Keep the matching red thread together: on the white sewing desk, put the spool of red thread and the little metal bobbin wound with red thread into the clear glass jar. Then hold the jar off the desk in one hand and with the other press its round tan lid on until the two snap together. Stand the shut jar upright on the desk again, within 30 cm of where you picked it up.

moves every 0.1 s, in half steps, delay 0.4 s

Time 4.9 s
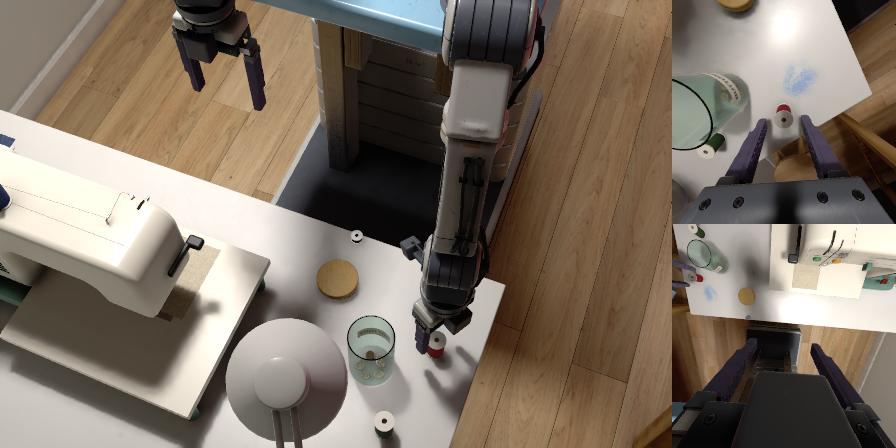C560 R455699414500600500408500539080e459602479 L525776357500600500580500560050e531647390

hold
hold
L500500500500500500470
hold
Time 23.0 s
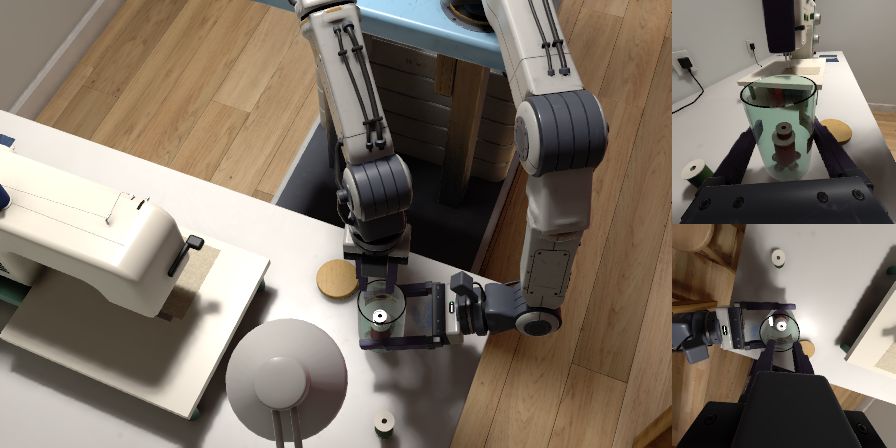C560 R502741364500600499401500511025e483648427 L497766361404526506506500600068e555681381

R458614568500480502500
R474624544
R486620523
R494606511
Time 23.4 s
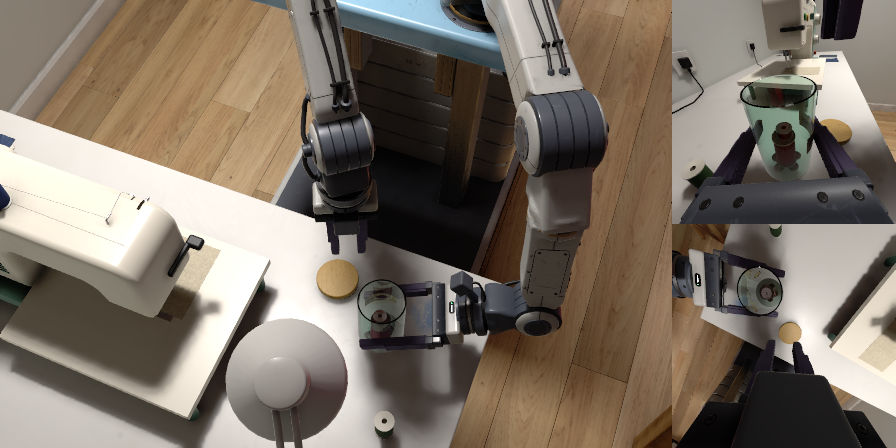C560 R491746382501600500400501492025e477633435 L497766361404526505506500600068e555681381

R499588504
R498564502
R500538500
R500516500
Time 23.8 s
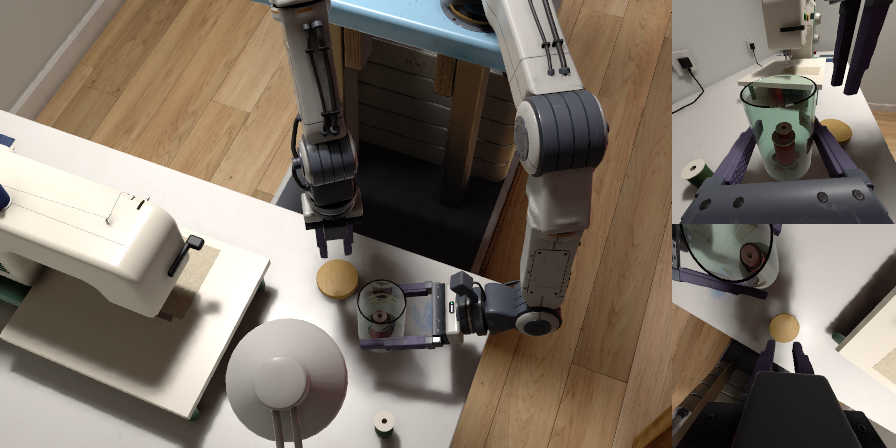C560 R487765388500600500401500488025e477642429 L497766361404526505506500600068e555680381

hold
hold
R500508500500500500540
R500518500500500500540
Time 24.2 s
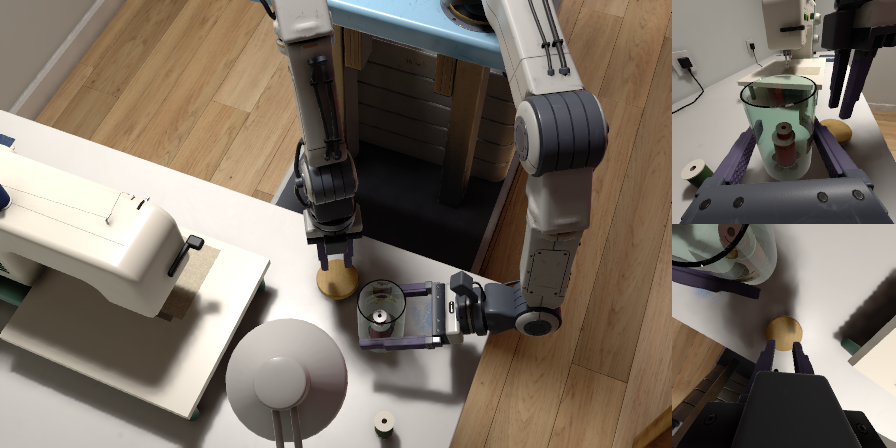C560 R487773388500600500401500488025e478647427 L497766361404526505506500600068e555680381

R500530500500500500540
R500540500500500500519
R500546500
R500546500
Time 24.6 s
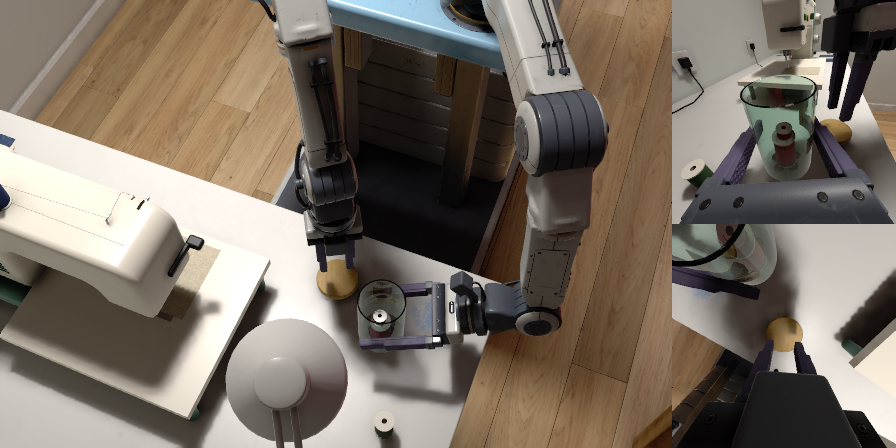C560 R487774388500600500401500488045e478648426 L497766361404526505506500600068e555681381

R500542500
R500536500
R500524500
hold
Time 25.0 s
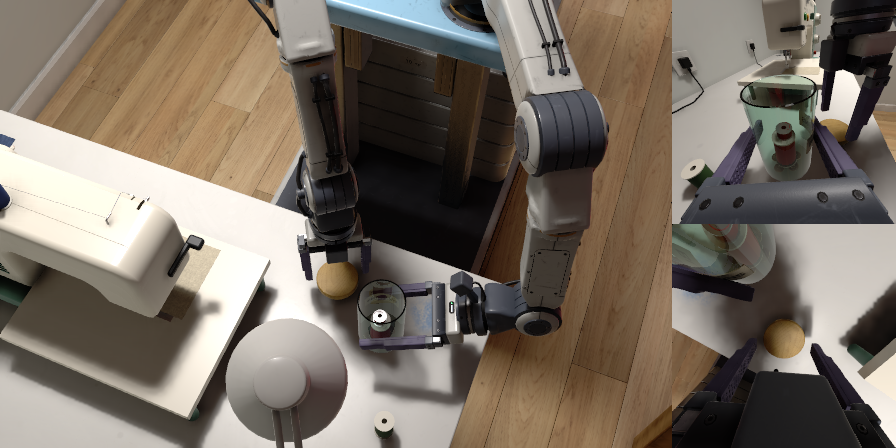C560 R487780388500600500401500488080e478652424 L497766361404526505506500600068e555681381

hold
hold
hold
R500500500500500500470
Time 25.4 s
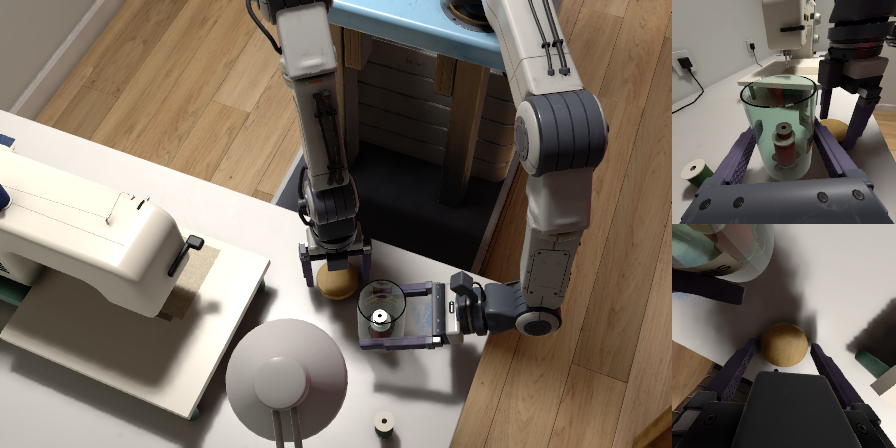C560 R487786388500600500401500488080e479658423 L497766361404526505506500600068e555681381

hold
hold
hold
R500482500
R500450500
